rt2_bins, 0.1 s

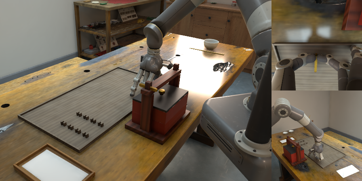R 587 164 20, -2 2 -100, -59 81 3, 1, tips 0 -15 157, 30 109 169, 0 10 159, -30 106 170. Base. Camera -400 562 567, 84 -27 -47, -29 -96 4

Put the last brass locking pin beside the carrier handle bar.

0 126 128 133 128 128 115 255 128 128 128 128 126 129 128 128 128 128 126 129 128 128 128
